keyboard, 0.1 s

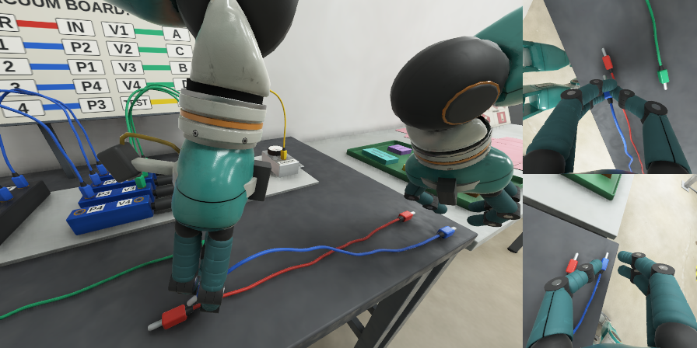R 304 187 227, 63 75 21, 63 -34 -70, 22, tips 0 -20 145, 12 19 147, -12 19 147. L -58 186 119, -19 97 -12, -4 12 99, 0, tips 0 8 143, 12 1 143, -12 -13 147. Base. Head 0 29. Camera 247, 0 48 88, 100 0 0

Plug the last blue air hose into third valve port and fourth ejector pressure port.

R> f1 w1 L> a1 r1
